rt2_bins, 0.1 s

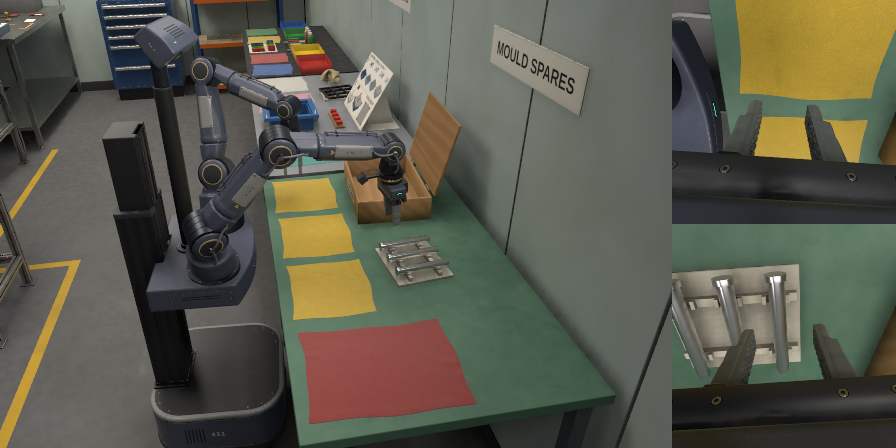R 605 -162 130, 6 3 -100, -20 98 2, 53. L 322 175 143, 0 0 -100, 100 0 0, 40. Base. Camera 314 -1564 948, 8 86 -51, 99 -10 -2

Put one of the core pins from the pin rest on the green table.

0 126 127 126 126 131 128 140 125 128 126 128 128 128 163 128 128 128
